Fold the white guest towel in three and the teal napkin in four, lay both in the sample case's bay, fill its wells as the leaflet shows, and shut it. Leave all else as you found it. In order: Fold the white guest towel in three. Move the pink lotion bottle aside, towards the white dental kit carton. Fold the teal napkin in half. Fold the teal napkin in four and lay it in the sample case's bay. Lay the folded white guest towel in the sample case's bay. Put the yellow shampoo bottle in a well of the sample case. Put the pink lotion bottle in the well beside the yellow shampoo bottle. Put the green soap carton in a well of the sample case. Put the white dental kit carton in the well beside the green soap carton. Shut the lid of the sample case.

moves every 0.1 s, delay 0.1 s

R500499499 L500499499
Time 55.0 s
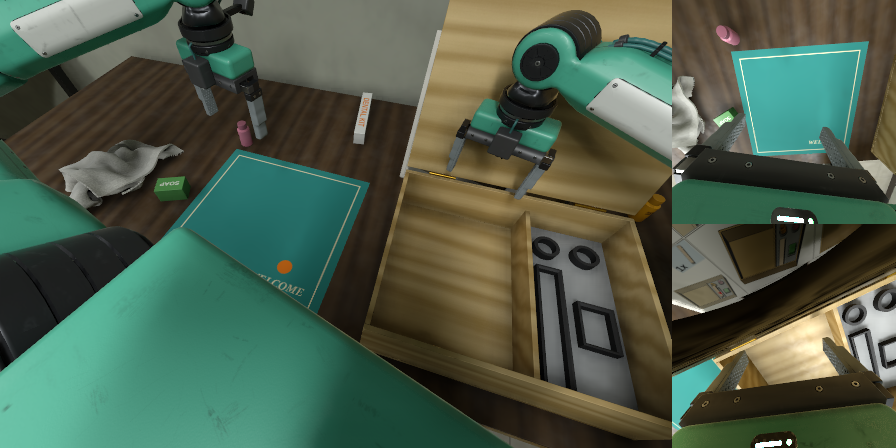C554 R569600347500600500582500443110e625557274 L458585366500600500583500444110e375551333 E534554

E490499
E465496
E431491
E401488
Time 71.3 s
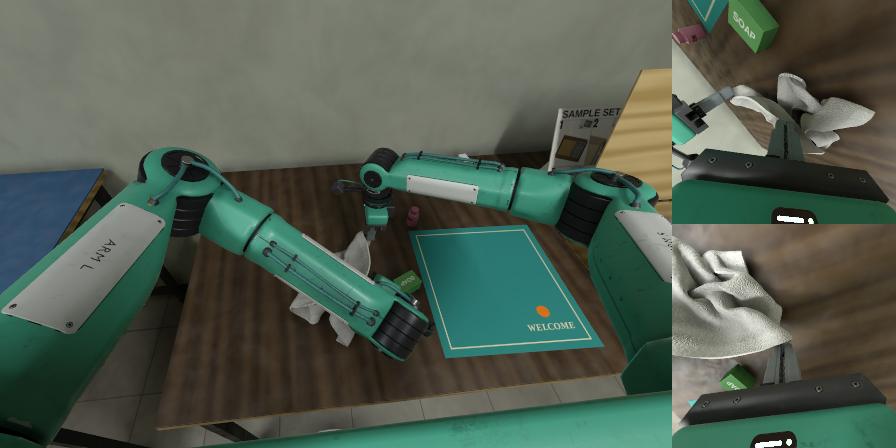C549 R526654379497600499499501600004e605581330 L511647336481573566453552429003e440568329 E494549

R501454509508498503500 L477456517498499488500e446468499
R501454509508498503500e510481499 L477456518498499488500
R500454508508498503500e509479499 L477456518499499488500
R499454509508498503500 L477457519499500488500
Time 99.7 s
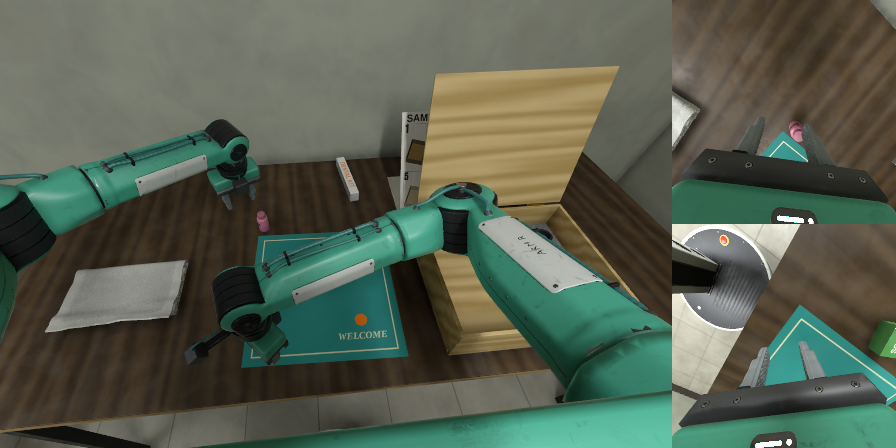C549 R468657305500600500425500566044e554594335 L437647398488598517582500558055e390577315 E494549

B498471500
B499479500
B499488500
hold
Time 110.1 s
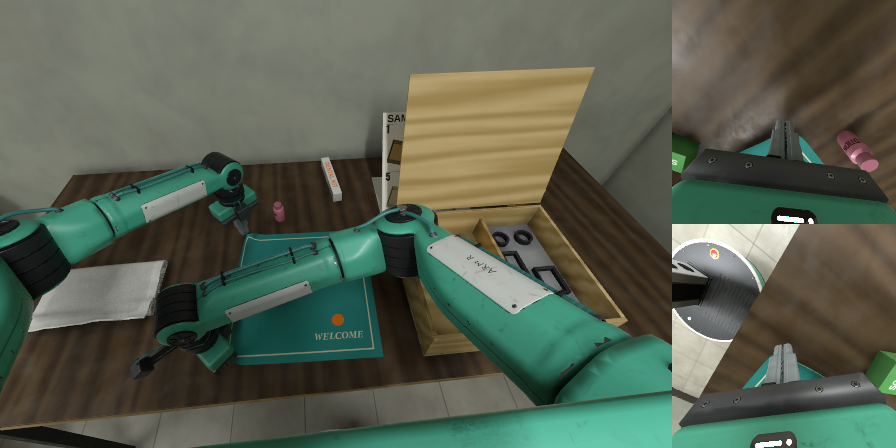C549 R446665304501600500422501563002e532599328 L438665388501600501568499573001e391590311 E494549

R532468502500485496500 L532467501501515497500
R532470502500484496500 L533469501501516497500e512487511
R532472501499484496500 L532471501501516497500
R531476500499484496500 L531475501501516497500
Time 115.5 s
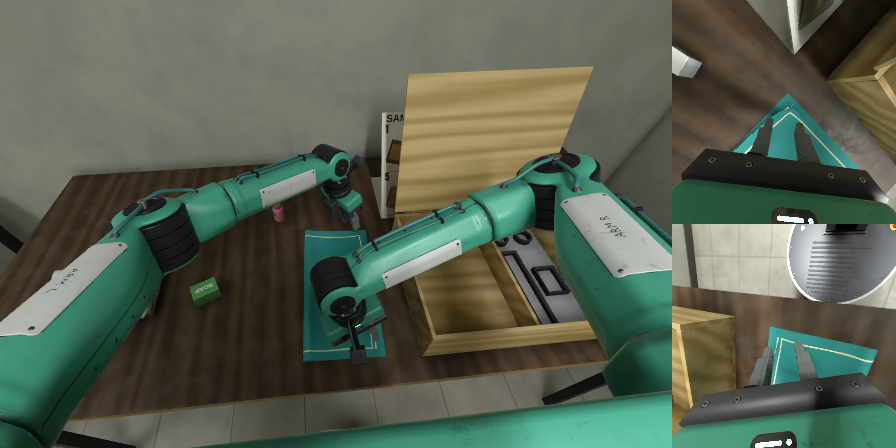C549 R518661311529595494409526467031e587581337 L512661390527596499561482423032e435592324 E494549

R488500503504518502500 L488500492501506503500
R488500503503518501504 L489499492501506503504
R488500504503518501500 L489499493501506503500
R488500504503518502505 L488500493501506503504
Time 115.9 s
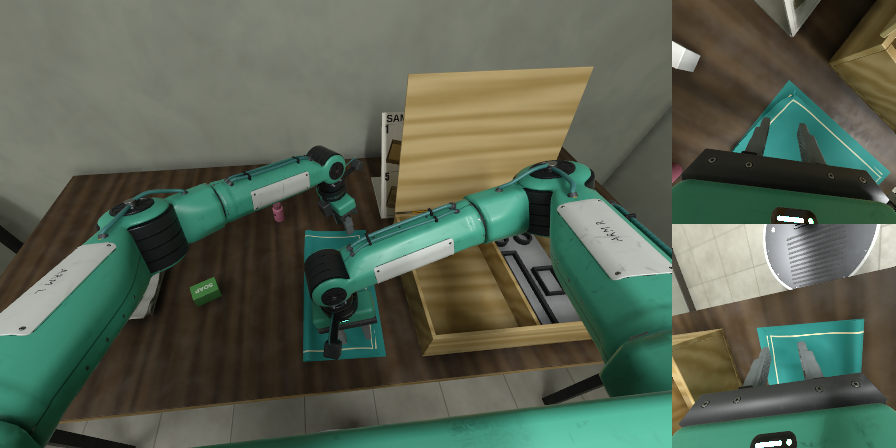C549 R512662314525597491403524498040e586584336 L506661387523597499554486417041e429591324 E494549

R488499504503518502500 L489500492501507503500
R488500503503518502504 L489500493501507503505
R488500503503519502500 L489499493500506502500
R488500504503519501504 L488500493500506502504e493496500
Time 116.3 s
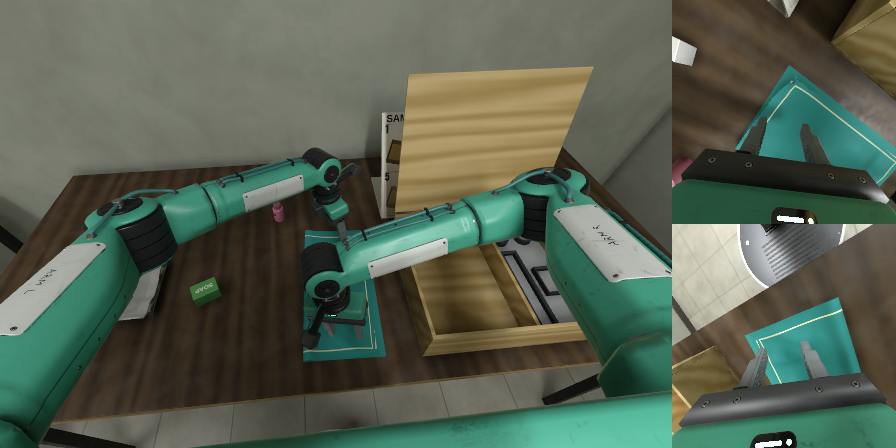C549 R508662315519598489405521522049e586587335 L502661384519598498546489412050e426591324 E494549

R488500504504518501500 L489500493501506503500
R488500504504518502505 L489499493501506503504
R488500504503518502500 L489499492501507503500
R488500504503518502504 L488500493501507503505
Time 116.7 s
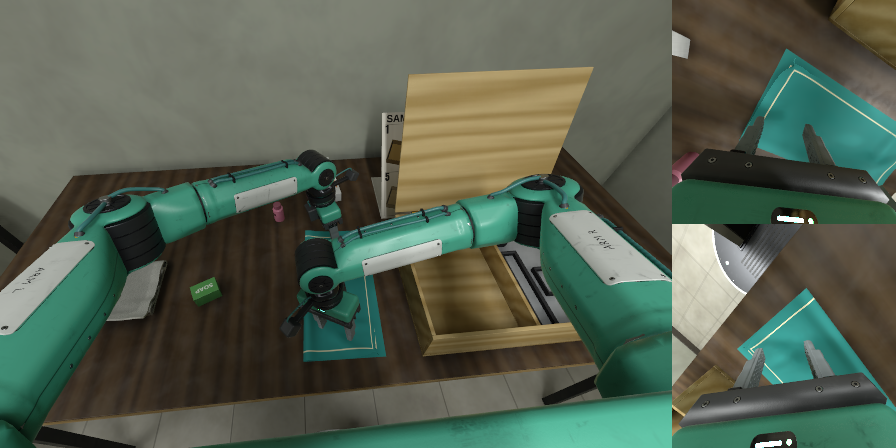C549 R503662318514598490415518549058e585589335 L498661382515599497538492408058e422589323 E494549

R488499503503518502500e496503500 L488500493501506503500
R489500503503518501504 L489500493501506503504
R488500504503518501500 L489500492501506503500
R488500504503518502505 L489500492500506502504
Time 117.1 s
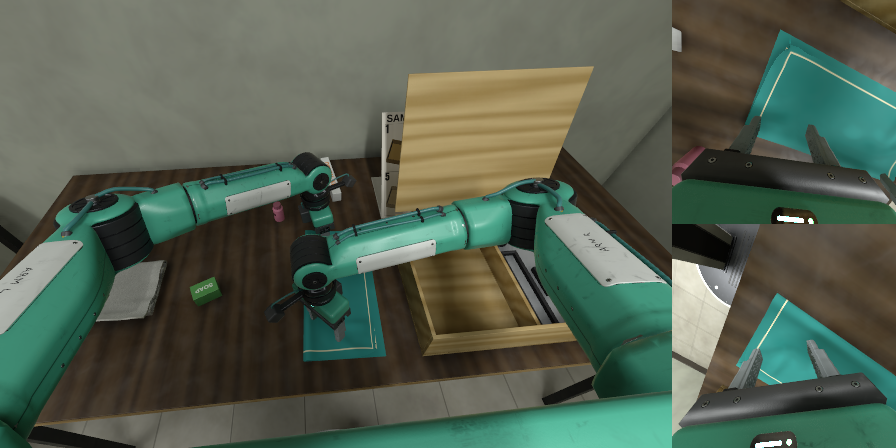C549 R498662319510599490431514571066e583591335 L493661379510599498530495405067e418588323 E494549

R488499504504519502500 L489499493500507502500
R489500504504519502504 L489499493501507503505
R489500504503518502500 L489500493501506503500
R488500503503518501505 L489500493501506503504
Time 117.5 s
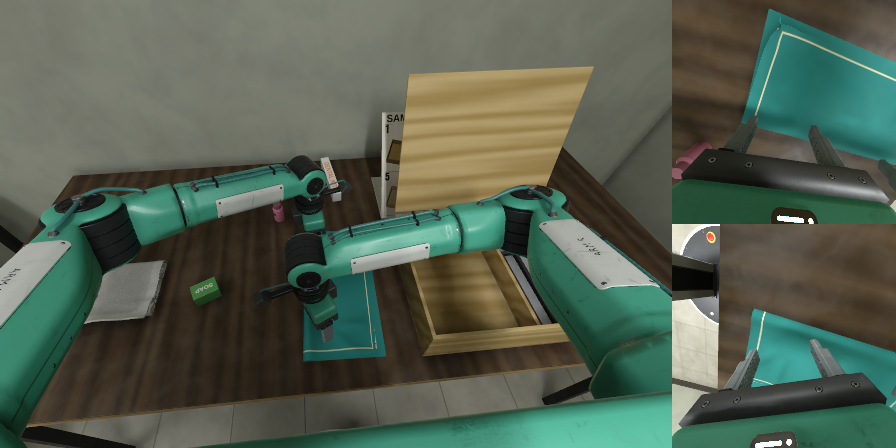C549 R493663322505600494453508588075e581594334 L488662376506600498520497402076e414588322 E494549

R488500503503518501500 L489499493501506503500
R488500504503518502504 L489500493501506503504
R489500504503518502500 L489501493501506503500
R490502503503517502500 L490503493501506502500
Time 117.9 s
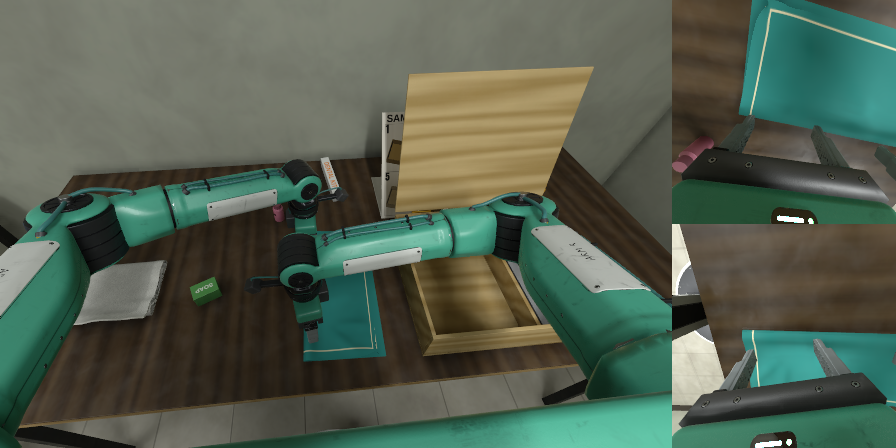C549 R488663324501600497479503598084e579597333 L483662374502600499511499401084e410587321 E494549

R492513502502512501500 L493512495501504502500e499502499
R495523501501507500500 L496522497500502501500
R499525500501503500500e497509496 L499524498
R500520499 L500521499500501500500
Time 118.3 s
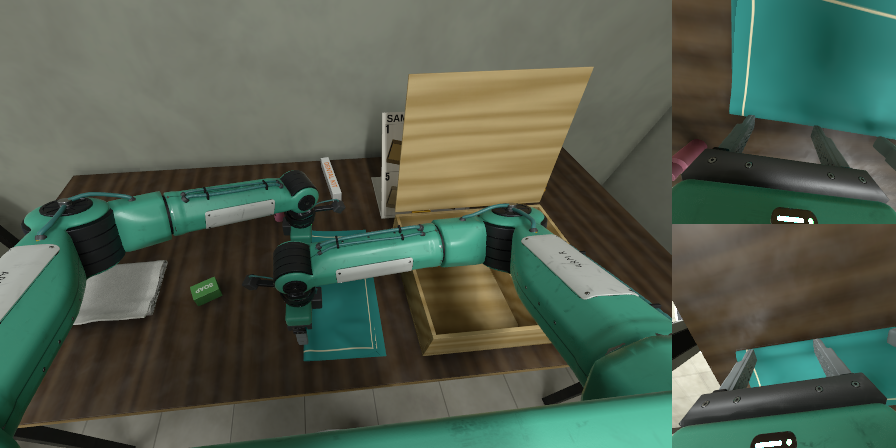C549 R485670325500600499495501600084e576602331 L481669372500600500506500400084e409588321 E494549

R500511500 L500512499
hold
hold
hold
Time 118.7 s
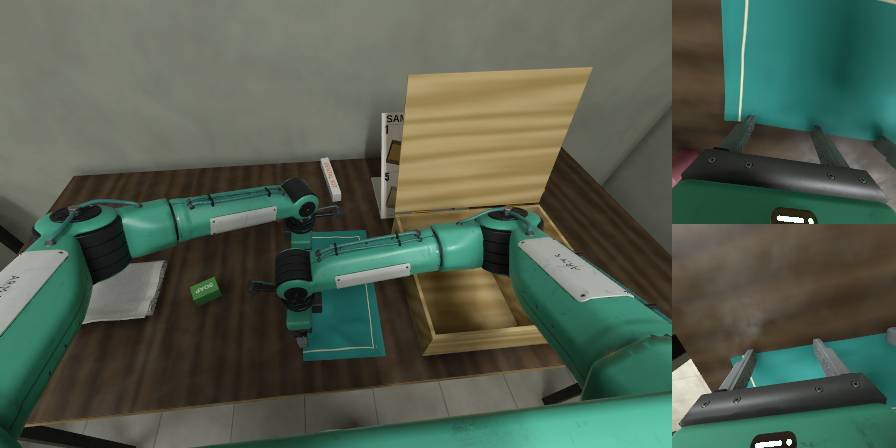C549 R485674326500600500495500600084e576603331 L481673372500600499505499400084e410591320 E494549

R501496498 L496493499
R501489498500500500495 L492483498501499500492
R503480498500501501500 L487472494501498500500
R507475496500503501486 L484468486500496500479
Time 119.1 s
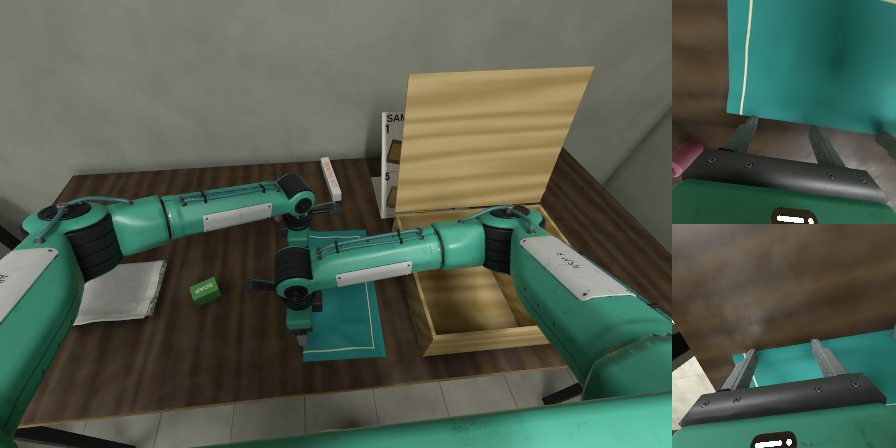C549 R485671325500600500495500600079e576603331 L478668371500600500506500400076e408589319 E494549

R516478493500509500500 L482477472500490499500e469488490
R524486491500514499495 L483490459500485498492
R529491489500516500500 L488498452499483498500
R530493488500517500500 L494500450499483498500
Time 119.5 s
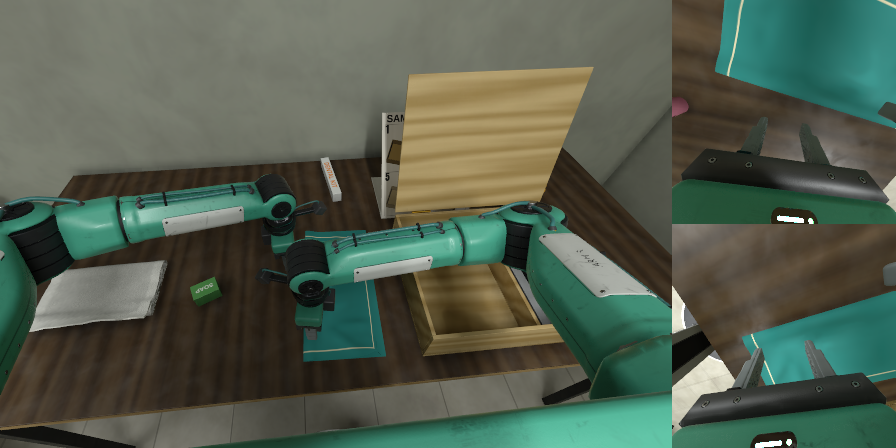C549 R495663321500600500513500599060e587601330 L471660356502600501526500403048e391585313 E494549

R532495488500517500500 L499500449499483498500
R532496488500517500500 L502501449498482497500
R532497488499517500500 L505501449498482497500e487509487
R531498488499517500500 L508501450499483498500
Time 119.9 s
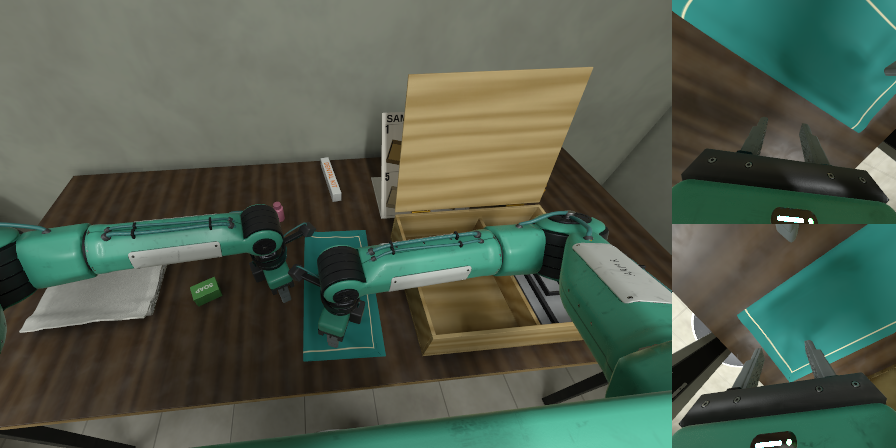C549 R506661317499600500535500594060e597602326 L470661337505600501547498412048e384589307 E494549

R531500488500517500500 L513501451499483498500
R530501488500516499500e529498486 L516501452498482498500
R529503489500515499500 L520501455498483498500
R526504490500514500500 L523502459498484498500
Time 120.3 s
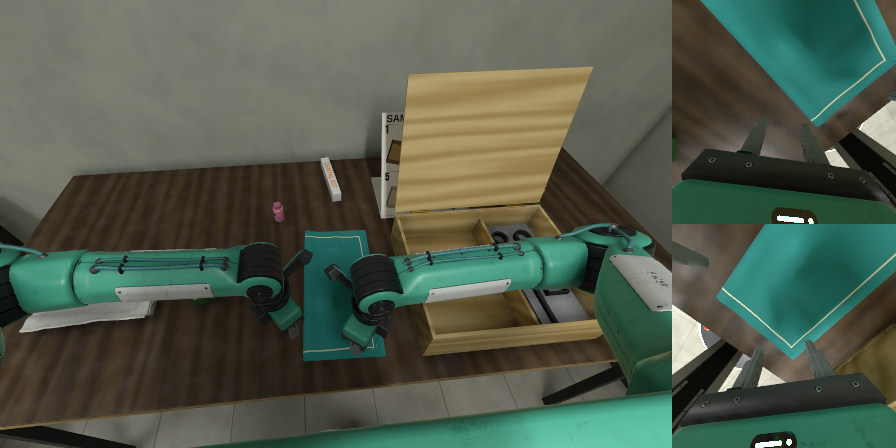C549 R519661313500600500557500582060e610602320 L476661317508600501568495427048e382594303 E494549

R520504492500511500500 L520502468498487498500
R513502495500508500500 L514501478499491499500
R506501497 L507500489
hold
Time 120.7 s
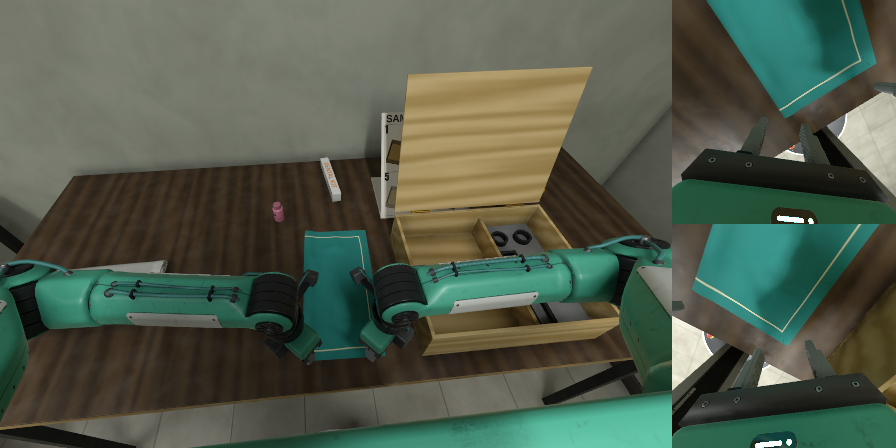C549 R527663310499600500569500572060e619602314 L483662305510600501580493440048e386602303 E494549

hold
R499499499
hold
hold
R500508500
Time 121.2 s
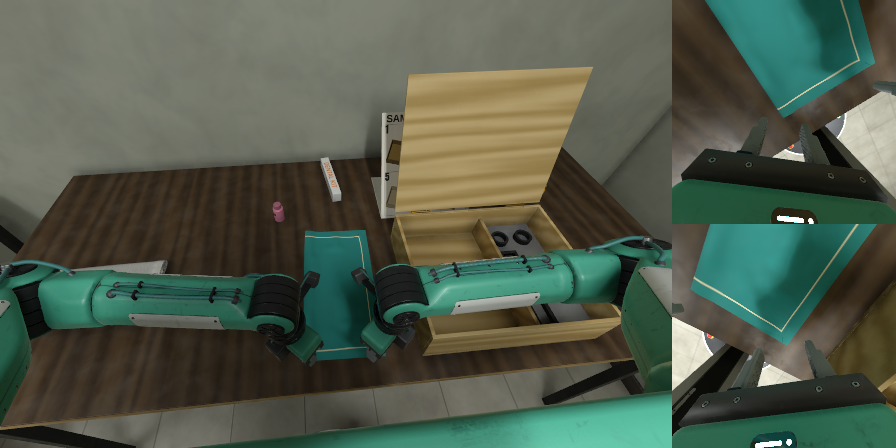C549 R527663310500600500569500572060e619602313 L484662305510600501580492440048e387603303 E494549

R500518501
R500522500
R500520500
R500516500
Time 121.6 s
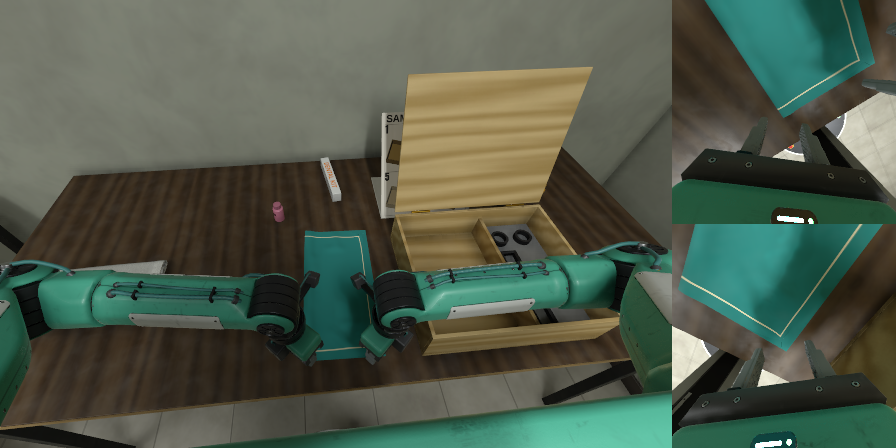C549 R527670310500600500569500572060e619605312 L484662305510600501580492440048e387603303 E494549

R500512499500500500488
R499506499
R499503497499500500486
R499503497499499500500
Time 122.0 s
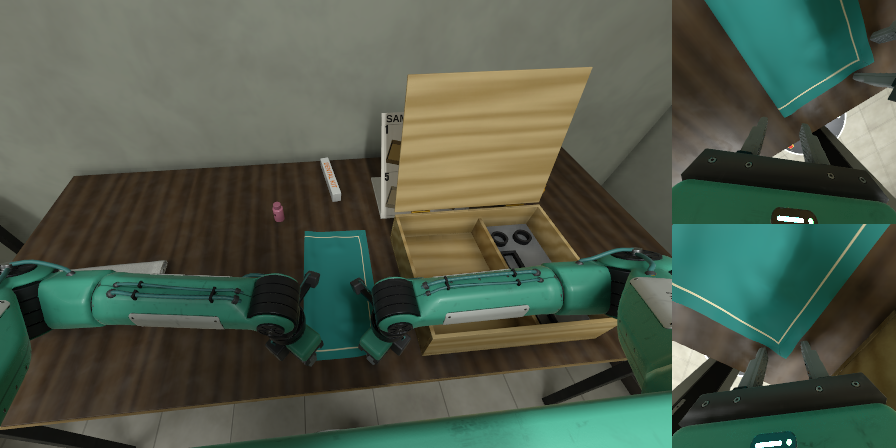C549 R527674311500600501569499572040e618607311 L484662305510600501580493440048e387603303 E494549

R499503497500499501490
R499503498500499501490
R500503499499499501490
R499503498499499500490
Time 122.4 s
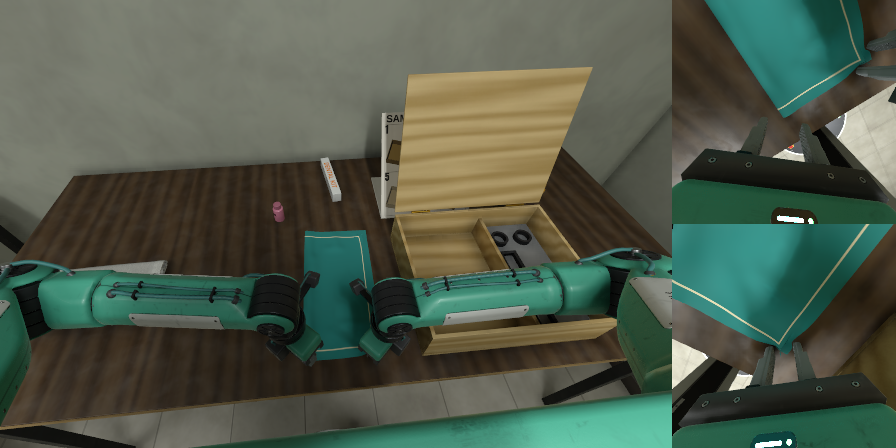C549 R527674311500600500568499573020e619606311 L484662305510600501579493440048e387603303 E494549

R499503498500500501491
R499503498500499501491
R499503498500499501495
hold
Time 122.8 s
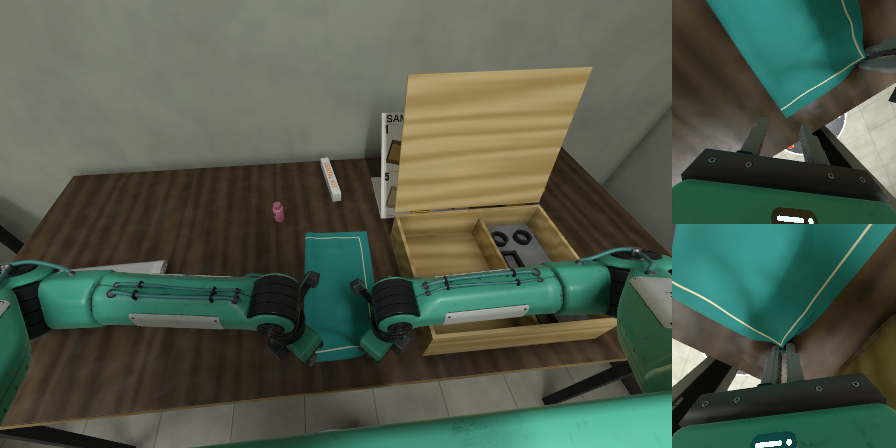C549 R527674311500600501567499574002e619606311 L484662305510600501579492440048e387603303 E494549

R499503498499501501500
hold
hold
R499503498500500500500
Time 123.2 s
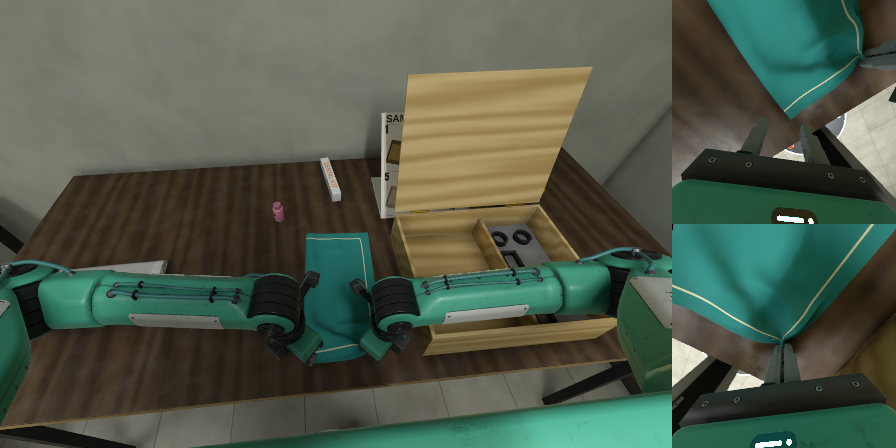C549 R527674311500600500567500574002e619606311 L484662305510600501579492440048e387603303 E494549

R499502498 L501501499
R499499498500499501500 L505508499500500503500
R499496498 L510516499500500506500
R500493499500498500500 L513520499500500507500e527508512
